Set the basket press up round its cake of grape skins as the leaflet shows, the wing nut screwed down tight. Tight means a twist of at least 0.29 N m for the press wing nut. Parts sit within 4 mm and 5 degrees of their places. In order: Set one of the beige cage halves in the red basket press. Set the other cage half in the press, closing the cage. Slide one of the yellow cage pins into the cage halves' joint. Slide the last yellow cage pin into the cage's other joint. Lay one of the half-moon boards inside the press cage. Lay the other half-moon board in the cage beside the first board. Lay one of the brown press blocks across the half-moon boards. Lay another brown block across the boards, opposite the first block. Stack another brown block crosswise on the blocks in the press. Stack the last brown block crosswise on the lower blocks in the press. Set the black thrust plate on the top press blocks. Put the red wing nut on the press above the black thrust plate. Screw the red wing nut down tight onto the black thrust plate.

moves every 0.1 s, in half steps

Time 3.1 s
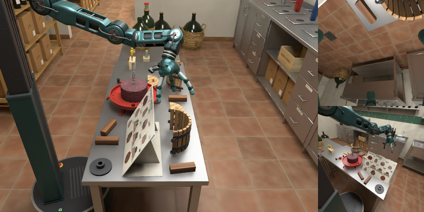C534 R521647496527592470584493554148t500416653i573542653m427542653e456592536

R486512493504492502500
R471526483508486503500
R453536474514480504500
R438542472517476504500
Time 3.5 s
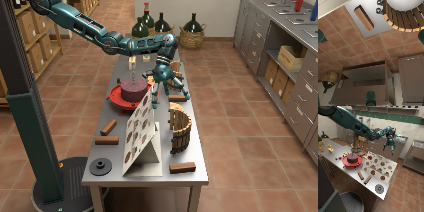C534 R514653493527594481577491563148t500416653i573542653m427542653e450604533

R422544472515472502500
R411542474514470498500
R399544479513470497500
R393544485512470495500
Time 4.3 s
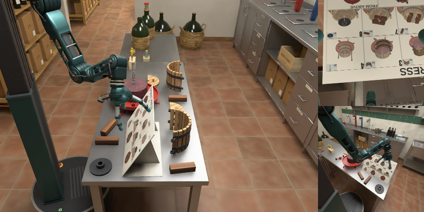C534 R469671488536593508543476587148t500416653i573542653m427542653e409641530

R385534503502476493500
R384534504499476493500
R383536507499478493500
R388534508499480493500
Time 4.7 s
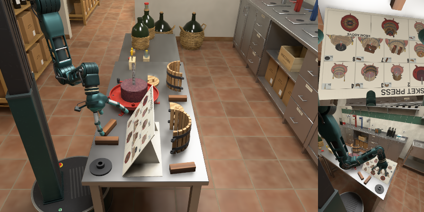C534 R444679489539591515526473593148t500416653i573542653m427542653e388649540

R400528511498482494500
R419522510496486495500
R453512507496494498500
hold
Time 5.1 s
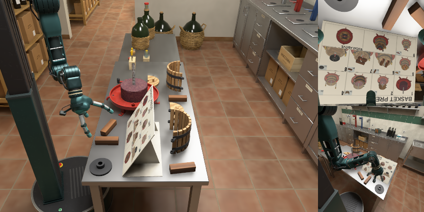C534 R430682491541590516517475595148t500416653i573542653m427542653e377650550

hold
hold
hold
hold
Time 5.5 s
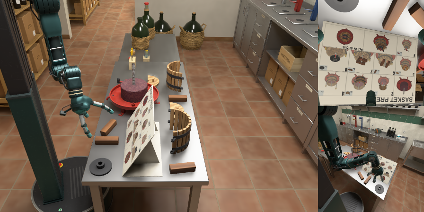C534 R430682491541590516517475595148t500416653i573542653m427542653e377650551

R498496501
R500486500e500484500
R500474500e500472500
R500474500e498470501
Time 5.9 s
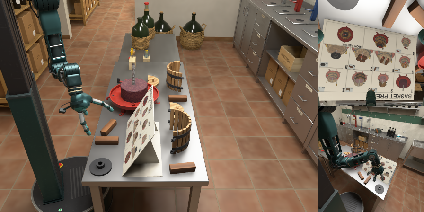C534 R430678491541590516517475595148t500416653i573542653m427542653e377647550

R500488500
hold
hold
hold
hold
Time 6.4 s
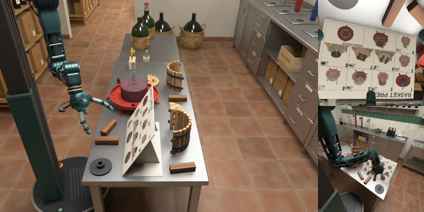C534 R430678491541590516518475595148t500416653i573542653m427542653e377645551

B499500504
B496500512
B493500522
R498498501 B491500532
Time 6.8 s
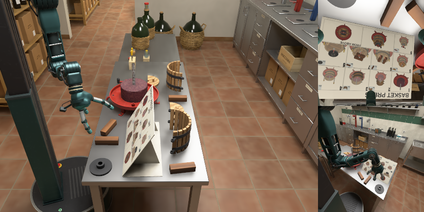C534 R431678493540590517514475596148t500416653i573542653m427542653e375645551

B489500541
B486499549
B483499556
R498500501500498500500 B482499562
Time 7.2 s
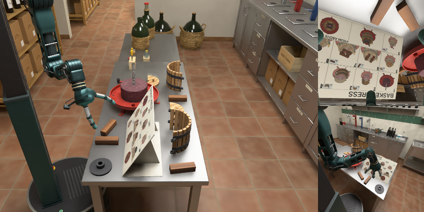C534 R432678500538590522503475597148t500416653i573542653m427542653e369645551

B480499568
R500500500 B478499573
B477498577
B477498580
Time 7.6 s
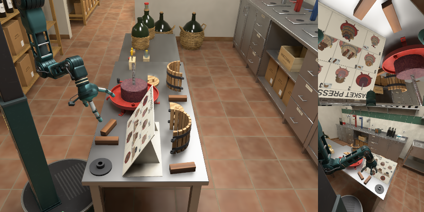C534 R431678513532590529482475595148t500416653i573542653m427542653e359645550

B476498582
B476498581
B476498581
B477498580
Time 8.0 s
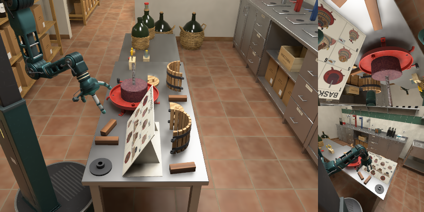C534 R427678529523590537457475587148t500416653i573542653m427542653e349645546

B477498577
B478498572
B480498567
B482499562
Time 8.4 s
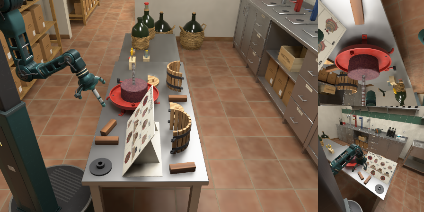C534 R421678540515590541440475576148t500416653i573542653m427542653e340645540

B484499555
B486499548
B488499540
R500500500 B491499531
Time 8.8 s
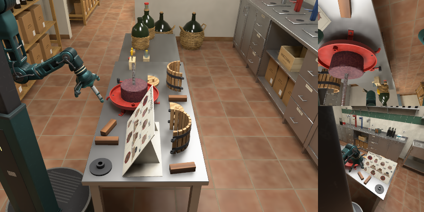C534 R414678548508590543428475565148t500416653i573542653m427542653e335645535

B494499522
B496499513
R503500500500502500500
B496499504
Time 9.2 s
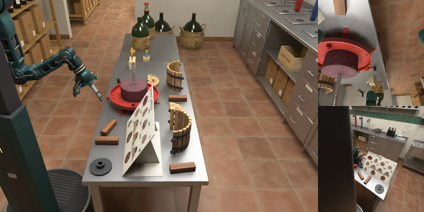C534 R412678550506590543425475562148t500416653i573542653m427542653e334645533

B492499507
R499500498 B486499512
B481499515
B476499518
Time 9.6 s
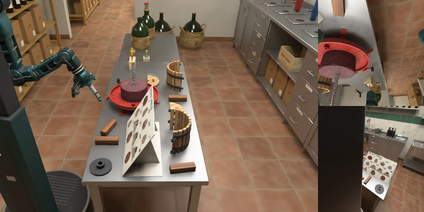C534 R410678548505590543423475559148t500416653i573542653m427542653e332645528

B471499522
B466499526
R500500500 B461499530
B457498535
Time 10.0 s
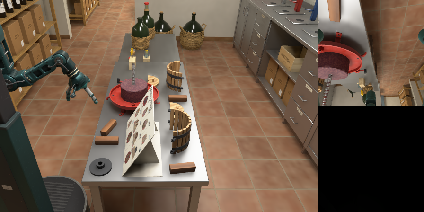C534 R405678542502590543419475554148t500416653i573542653m427542653e329645514

B453498539
B449498541
B445498545
B442497549
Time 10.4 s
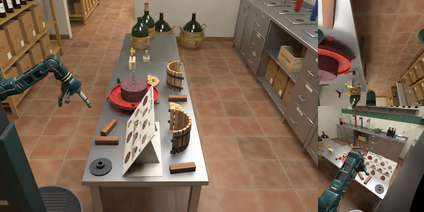C534 R397678528495590543412475542148t500416653i573542653m427542653e326645492

B439497552
B436497554
B434497556
R500500500500498500500 B431496559
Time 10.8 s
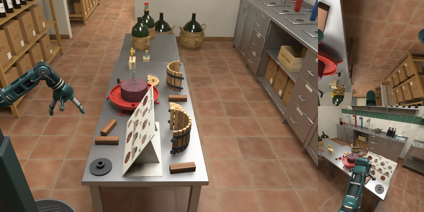C534 R391678512488590542407476526148t500416653i573542653m427542653e326645465

B429496561
B428496562
B427496563
B425495565
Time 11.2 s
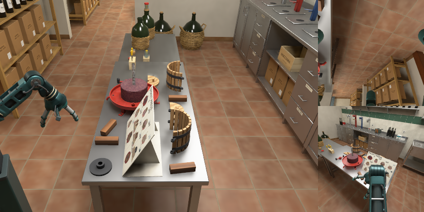C534 R387678495481590539404476510148t500416653i573542653m427542653e332645434

B425495565
B425495564
B426495563
B426495563
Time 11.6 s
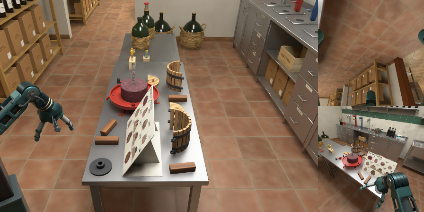C534 R386678472473590534404476488148t500416653i573542653m427542653e345645403

B427496561
B428496559
B431496559
B432496558
